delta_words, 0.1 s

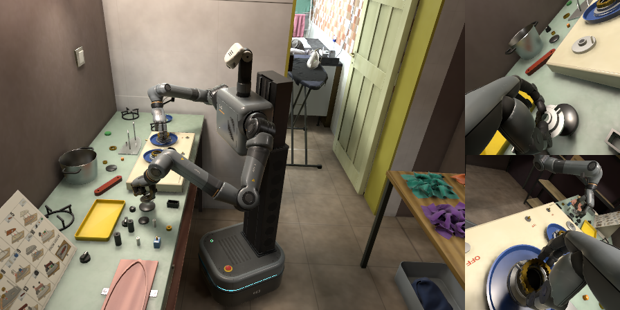R -342 840 1669, 1 100 0, 23 0 -97, 56, tips 16 8 124, 27 81 125, 6 80 125, -13 42 57. L -322 870 1137, 0 100 1, 89 0 -46, 6, tips 17 -30 108, 25 -60 110, 6 -45 63, -14 -43 56. Base. Camera 1762, 2 50 87, 100 -4 0

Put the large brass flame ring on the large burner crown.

R down 9 tipaway 0 close 15t501518499i500492500m500492499r500499500 L right 0 close 6t502490496i499510494m500500500r500500500 B500500500
